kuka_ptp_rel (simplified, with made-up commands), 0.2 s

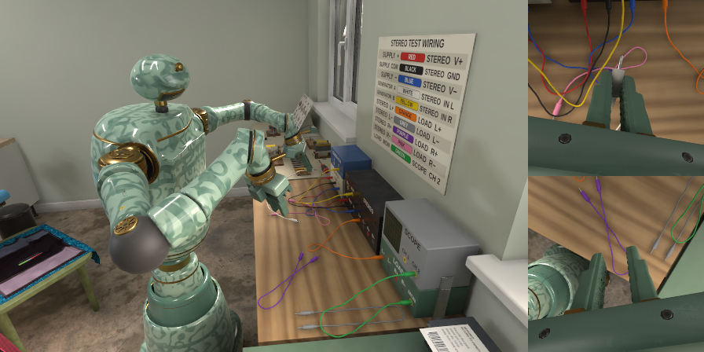R joints 90 59 -67 125 121 -99 45, 442 -186 310, 24 33 -91, 78 -63 -2, 23. L joints 92 66 -88 120 90 -86 78, 507 297 221, 44 -2 -90, -6 -100 -1, 10. Torso joints 314. Base. Camera 533 -864 707, -17 90 -41, 99 15 -7

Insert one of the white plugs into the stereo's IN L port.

R: PTP_REL {A1 -0.03, A2 0.03, A3 0.01, A4 -0.01, A5 0.00, A6 0.02, A7 -0.05}
L: PTP_REL {A1 -3.45, A2 -4.23, A3 -0.99, A4 -8.83, A5 -3.60, A6 2.82, A7 0.39}
L: GRIP(0.1)
